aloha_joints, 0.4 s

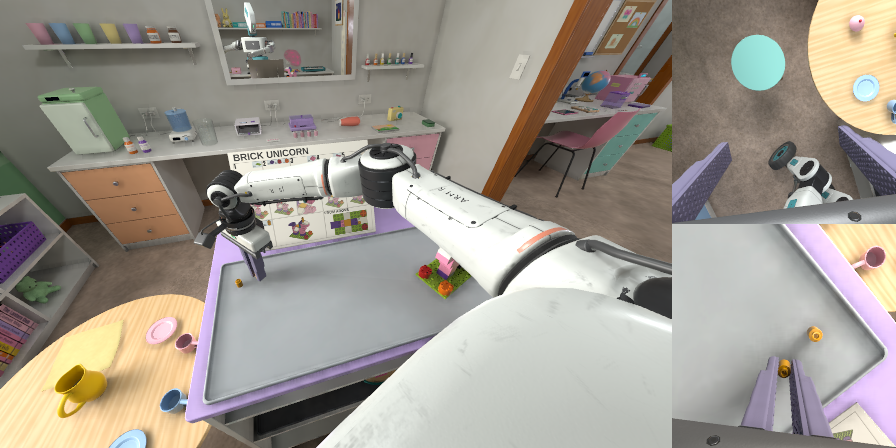R joints 86 18 -99 64 -89 79 119, 568 -115 35, 0 0 -100, 95 30 0, 15. L joints -51 70 74 121 -90 114 -111, 255 500 179, 0 0 -100, 84 -55 0, 128. Torso joints 330. Base. Head -37 40. Camera 138 -51 529, 61 -46 -65, -60 -80 0
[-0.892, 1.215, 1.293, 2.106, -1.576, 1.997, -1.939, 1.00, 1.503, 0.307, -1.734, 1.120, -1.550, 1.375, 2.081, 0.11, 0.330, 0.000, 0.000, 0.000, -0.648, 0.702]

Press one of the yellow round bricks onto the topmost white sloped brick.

[-0.891, 1.215, 1.294, 2.107, -1.576, 1.997, -1.938, 1.00, 1.611, 0.577, -1.710, 1.468, -1.523, 1.459, 2.121, 0.00, 0.330, 0.000, 0.000, 0.000, -0.646, 0.702]
